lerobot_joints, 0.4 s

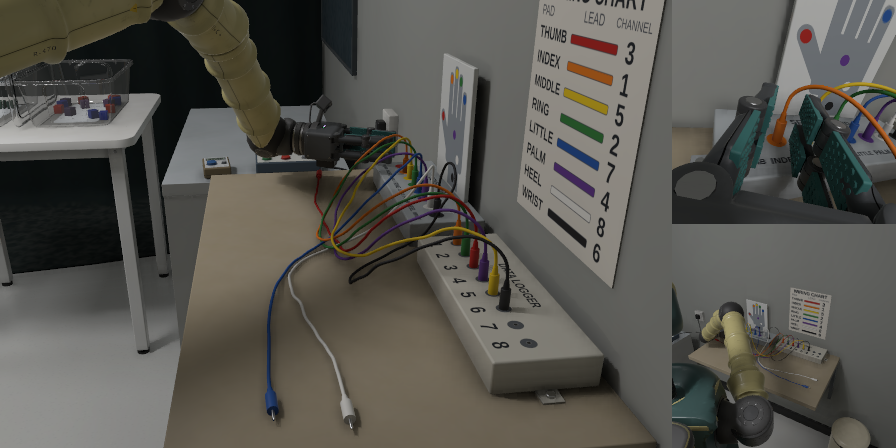R joints 109 -15 28 67 -117 -91 -44, 982 10 886, 67 -74 -3, -74 -67 -5, 23. Torso joints 525. Base. Camera 241 -920 1219, 52 76 -38, 83 -56 0
{"j1.pos": 108.5, "j2.pos": -14.9, "j3.pos": 28.1, "j4.pos": 66.8, "j5.pos": -117.2, "j6.pos": -91.1, "j7.pos": -44.1, "grip.pos": 21, "t1.pos": 524.6, "forward.pos": 0.0, "left.pos": 0.0, "turn_left.pos": 0.0}

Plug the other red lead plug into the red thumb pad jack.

{"j1.pos": 110.0, "j2.pos": -13.1, "j3.pos": 36.8, "j4.pos": 65.1, "j5.pos": -109.5, "j6.pos": -92.1, "j7.pos": -39.4, "grip.pos": 21, "t1.pos": 524.8, "forward.pos": 0.0, "left.pos": 0.0, "turn_left.pos": 0.0}
